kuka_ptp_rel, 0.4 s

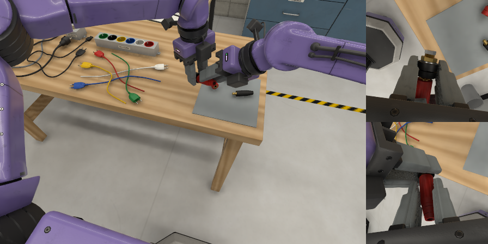R joints 120 27 67 98 -42 -41 -136, 529 69 212, 21 67 -71, 45 -71 -54, 21. L joints 125 26 59 84 101 91 70, 549 102 188, 0 -13 -99, 78 -62 8, 27. Torso joints 673. Camera 120 20 576, 56 16 -81, 28 -96 0

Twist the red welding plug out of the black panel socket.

R: PTP_REL {A1 -0.66, A2 0.85, A3 0.38, A4 0.18, A5 0.96, A6 0.23, A7 0.09}
R: GRIP(0.4)
L: GRIP(0.0)
